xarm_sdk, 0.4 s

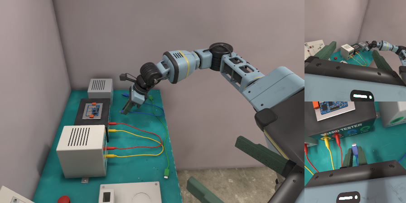R 503 -560 853, 50 -6 -87, -13 -99 -1, 16. L 418 10 1207, 48 -87 -7, -88 -48 -1, 110. Base. Camera 573 180 1469, -20 -77 -61, -98 21 5
right.set_servo_cartesian([502.7, -560.2, 853.0, -179.6, -30.0, -7.7])
right.set_gripper_position(121)
left.set_servo_cartesian([418.1, 9.5, 1207.1, -175.8, -85.9, -65.4])
left.set_gripper_position(850)
base.move(0.0, 0.0, 0.0)

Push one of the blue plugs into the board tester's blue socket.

right.set_servo_cartesian([505.1, -560.0, 834.3, -179.8, -30.0, -7.6])
right.set_gripper_position(0)
left.set_servo_cartesian([417.8, 9.8, 1207.3, -175.7, -86.0, -65.6])
base.move(0.1, 0.0, 0.0)
